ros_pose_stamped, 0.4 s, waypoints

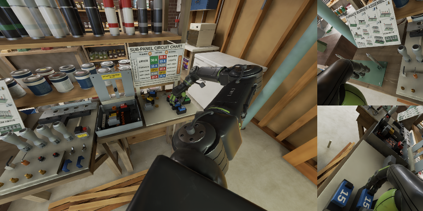R 225 -634 903, 2 2 -100, 68 73 2, 34, tips 15 22 124, 23 71 125, 6 72 125, -10 41 58, -21 40 53. L 574 137 1146, 0 0 -100, -100 0 0, 96, tips 15 12 123, 21 -106 124, 4 -106 125, -13 -107 122, -28 -104 102. Base. Head -61 40. Camera 62 -77 1355, 37 -67 -64, -88 -48 0
right_pose: {position: {x: 0.2245, y: -0.6342, z: 0.9030}, orientation: {x: 0.365, y: 0.931, z: 0.010, w: 0.004}}
right_gripper: {position: 0.0340}
right_thumb: {thumb_x: 0.0151, thumb_y: 0.0225, thumb_z: 0.1241}
right_index: {index_x: 0.0230, index_y: 0.0715, index_z: 0.1251}
right_middle: {middle_x: 0.0058, middle_y: 0.0716, middle_z: 0.1249}
right_ring: {ring_x: -0.0099, ring_y: 0.0408, ring_z: 0.0581}
right_little: {little_x: -0.0214, little_y: 0.0399, little_z: 0.0532}
left_pose: {position: {x: 0.5737, y: 0.1372, z: 1.1456}, orientation: {x: 0.708, y: -0.707, z: -0.001, w: 0.001}}
left_gripper: {position: 0.0960}
left_thumb: {thumb_x: 0.0150, thumb_y: 0.0120, thumb_z: 0.1231}
left_index: {index_x: 0.0211, index_y: -0.1056, index_z: 0.1242}
left_middle: {middle_x: 0.0040, middle_y: -0.1062, middle_z: 0.1253}
left_ring: {ring_x: -0.0126, ring_y: -0.1069, ring_z: 0.1215}
left_little: {little_x: -0.0282, little_y: -0.1044, little_z: 0.1022}
base: {forward: 0.0000, left: 0.0000, turn_left: 0.000}
head: {pan: -1.066, tilt: 0.697}

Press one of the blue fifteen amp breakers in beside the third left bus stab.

right_pose: {position: {x: 0.2313, y: -0.6272, z: 0.9714}, orientation: {x: 0.362, y: 0.932, z: 0.011, w: 0.004}}
right_gripper: {position: 0.0193}
right_thumb: {thumb_x: 0.0182, thumb_y: 0.0534, thumb_z: 0.1138}
right_index: {index_x: 0.0215, index_y: 0.0552, index_z: 0.1210}
right_middle: {middle_x: 0.0054, middle_y: 0.0565, middle_z: 0.1198}
right_ring: {ring_x: -0.0100, ring_y: 0.0412, ring_z: 0.0570}
right_little: {little_x: -0.0213, little_y: 0.0406, little_z: 0.0520}
left_pose: {position: {x: 0.5735, y: 0.1375, z: 1.1458}, orientation: {x: 0.708, y: -0.707, z: -0.001, w: 0.001}}
base: {forward: -0.0002, left: -0.0001, turn_left: 0.000}
